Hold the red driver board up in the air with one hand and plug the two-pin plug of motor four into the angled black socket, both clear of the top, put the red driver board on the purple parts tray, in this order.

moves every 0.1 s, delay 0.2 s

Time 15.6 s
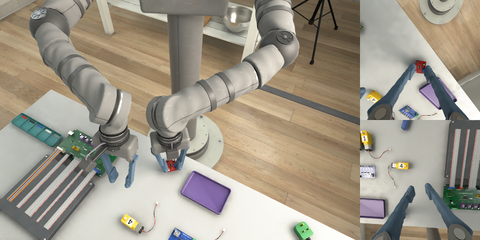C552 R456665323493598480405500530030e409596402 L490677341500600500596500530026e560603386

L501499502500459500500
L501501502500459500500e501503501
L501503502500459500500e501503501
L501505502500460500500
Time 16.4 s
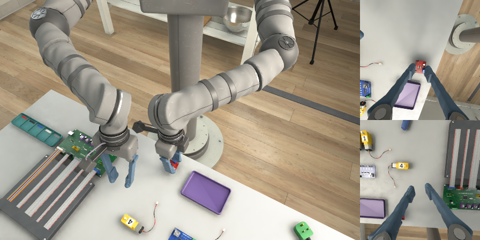C552 R456665323493598480405500530030e409596402 L491677342500600500538500593026e561606387

L500504500
hold
L500501500
hold
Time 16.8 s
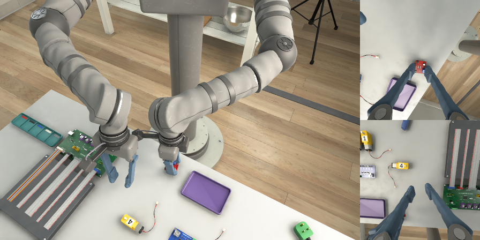C552 R456665323493598480405500530030e409596402 L491680342500600500523500597026e561607387

hold
hold
hold
L500494500500499502500
R501500499 L500488501501497504503
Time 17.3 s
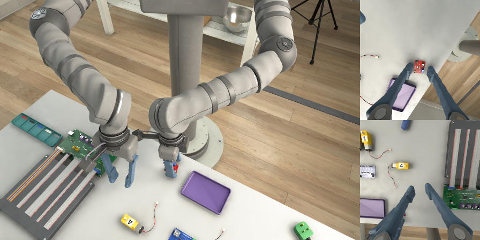C552 R456665323493598480405500530030e409596402 L491681342500600500523500597043e561607387

R506502496 L500481501502493511500
R514504492 L499478501503489518500
R527507485500499500500 L499480500503485526500
R540510478500497500500 L498483499503482532500
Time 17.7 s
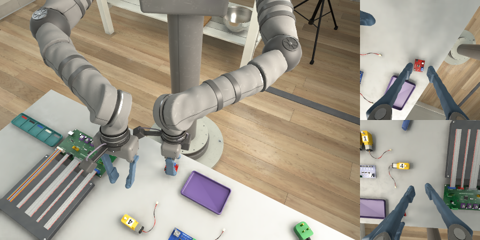C552 R457665322493598480405500530030e411596401 L491676343490599501516500599045e567608388

R546513474500497500500 L498489499502480535500
R547516474500497500500 L499494498500479536500e549558545
R537515479499497500500 L499498498498480535500
R526513486 L499500498496481533500
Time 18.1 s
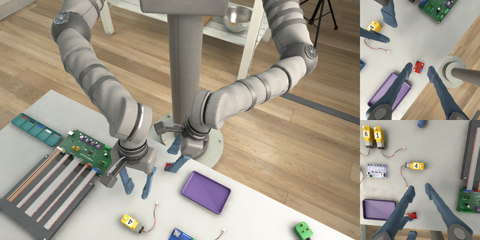C552 R471669315494598481404500527030e430597397 L490671342454589497494501600045e584622397

R514508492 L500501498496485526500
L500501498496489519500
L500501498497493511500
hold
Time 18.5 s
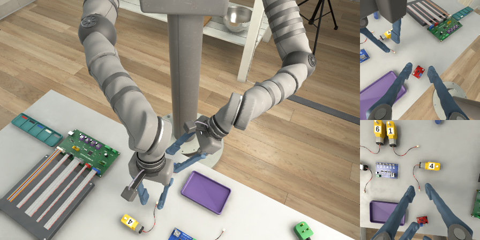C552 R478673311495598480403500526030e442598397 L490671342431571484477500597045e591635410

hold
hold
hold
hold
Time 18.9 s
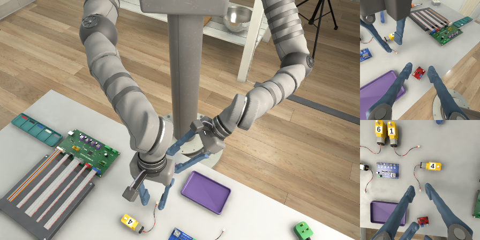C552 R478673311495598480403500526030e442598397 L490671341428566479472500596045e593640416

L500504499
L500508499
L500514498
L500517498
L500517498500499500500
L500514499
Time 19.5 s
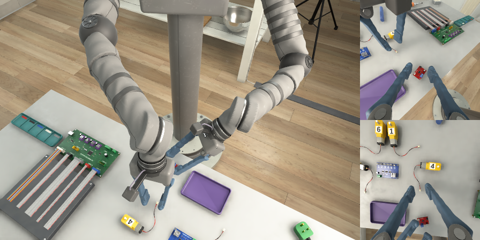C552 R478673311495598480403500526030e442598397 L490675341428566479472500596045e592641416

L500510500
hold
L500503500
hold
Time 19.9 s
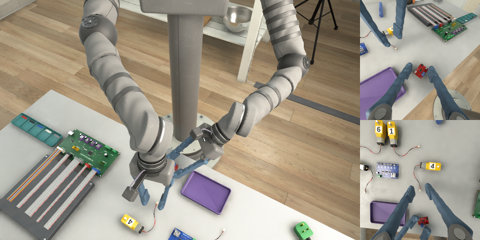C552 R478673311495598480403500526030e442598397 L490679341428566478471500596046e591643417

hold
L500500500500500500490
L500499500
hold
L500499500500500500490
L500499500500500500496
L500499500500500500467
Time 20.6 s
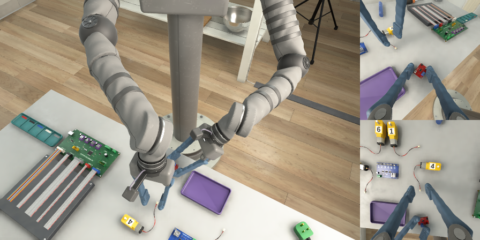C552 R478673311495598480403500526030e442598397 L490678341428566478471500596034e592643417

L500500500
hold
hold
L501495497
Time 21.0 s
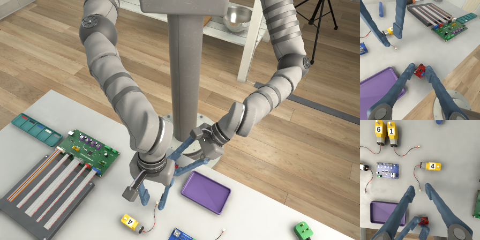C552 R478673311495598480403500526030e442598397 L490678341428566478471500596031e592642417

L503489493500498500500
L507481484500495500500
L511477476500492500500
L516477465500488500500e498493491
L520481457500484500500
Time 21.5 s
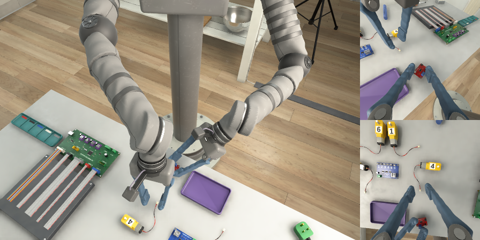C552 R478673311495598480403500526030e442598397 L492673336429566475467500594031e592640415

L521488455500481500500
L520494457500481500500
L516498465499483500500
L511500475499487500500
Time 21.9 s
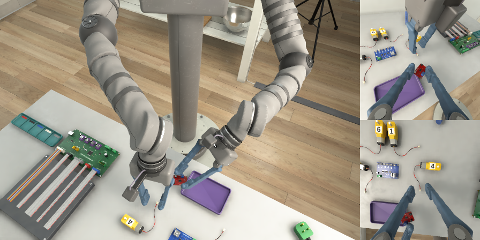C552 R478673311495598480403500526030e442598397 L499668322435566462450499586031e590639413

L507501487
L503501494500496499500
hold
hold
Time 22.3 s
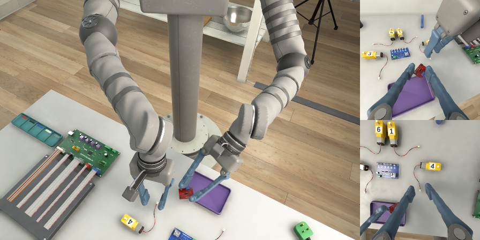C552 R478673311495598480403500526030e442598397 L502668316439565455440500580031e589639412

L500500501500500500500
R500501500500500500484
R500504500500501500500
R500508499500503500500
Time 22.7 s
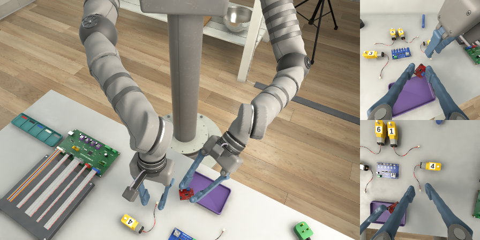C552 R478673311495598480403500526030e442598397 L502668316440566454439500580031e589639412

R500513499500505500500
R500516499500506500500
R500517500500505500500
R500516500
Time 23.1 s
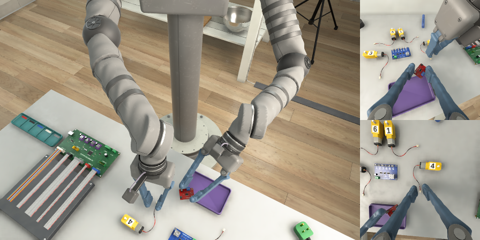C552 R478675311494598480404500529014e444599397 L502668316440566454440500580031e589639412

R500512500
R501508500
hold
hold
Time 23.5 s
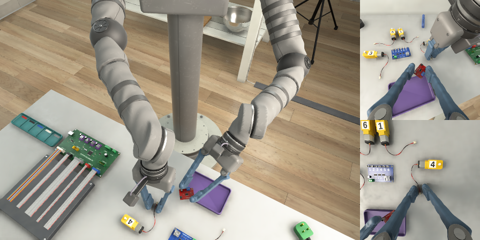C552 R478681311493598480405500532014e448601398 L502668316440566454440500580031e589639412

hold
R500501499
R501499499
R501500499
R501501499
R500502500
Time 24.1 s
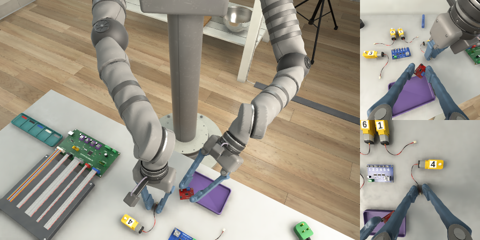C552 R478681310493598480405500532014e449601398 L502668316440566454440500580031e589639412

hold
hold
R500502500500500500493
R500502500500500500493
R500502500500500500493
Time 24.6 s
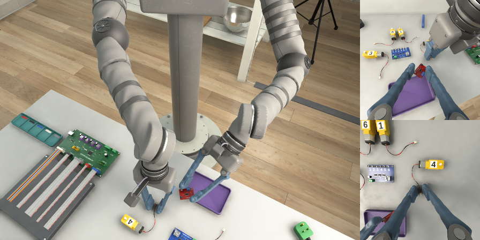C552 R478681310493598480405500532014e449601398 L502668316440566454440500580031e589639412

R500501500500500500493
hold
hold
hold
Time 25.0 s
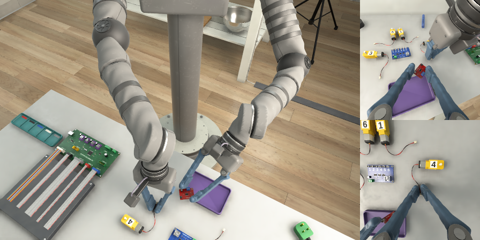C552 R478681310493598480405500532004e449601398 L502668316440566454440500580031e589639412

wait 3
R500498500500502500500 L499500499
R499495500500505500500 L497500499499500500500
R499491500499511499500 L495500499497501500500
R498488500498517498500 L494501499496501500500
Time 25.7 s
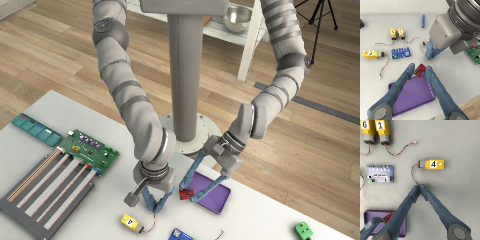C552 R478680310493598480406500534003e449601398 L502668315440566454440500580031e589639412

R497488500497524498500 L493501499495501499500
R497488500497528497500 L492500499495501499500
R498490501496531497500 L491500499495502499500
R497490501496532497500e498491498 L491500499495502500500
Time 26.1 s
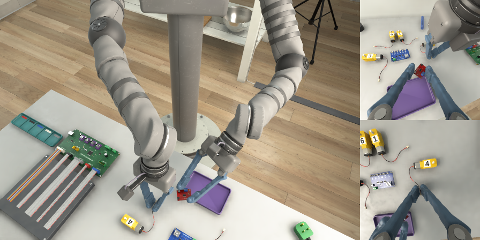C552 R478677310490597480417504556003e447600398 L499668315440564452441505580031e588640413

R497491501496532497500e498490498 L491500498495502500500
R496491500495532497500 L491500498495501500500
R497492501495532496500 L492500498495501500500
R496493501495532497500 L491500499495501499500
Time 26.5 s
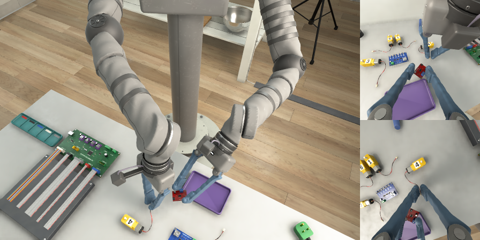C552 R477673311486597479444510582003e446597397 L496668315439561449442510581031e586641413

R497494501495531497500e501493499 L491500499495501499500
R498495500495529497500 L491500499495502499500
R498496500495523498500 L491500499495502500500
R499497500497516498500 L490501499496501500500
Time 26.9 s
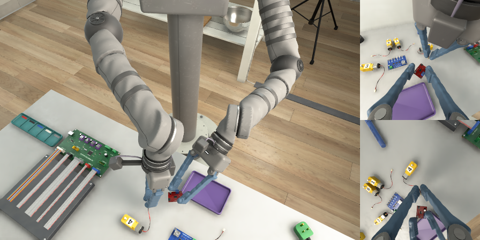C552 R476671311483596479473516595003e446596397 L494668314439559447444515581031e585642413

R499498500498509499500 L488500499497501500500
L487500499
L489499499499500500500
L492500500
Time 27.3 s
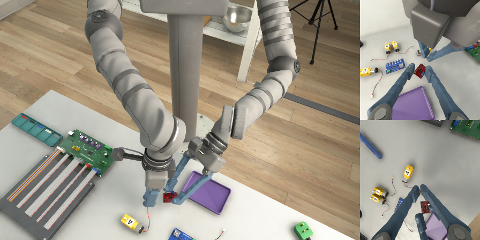C552 R475670311481596478492520598003e447595396 L489668314438557446445518582031e582643413

L496500500
hold
hold
hold
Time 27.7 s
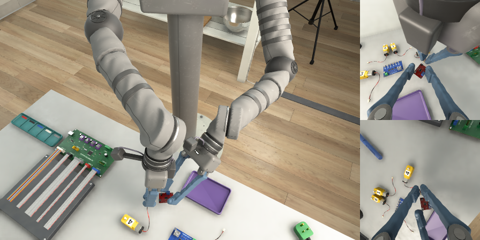C552 R475670311481596478492521598003e447595396 L487668314438556445445519581031e580643413

L500500499500501501500
L499501499
hold
L498501499
hold
L497500499
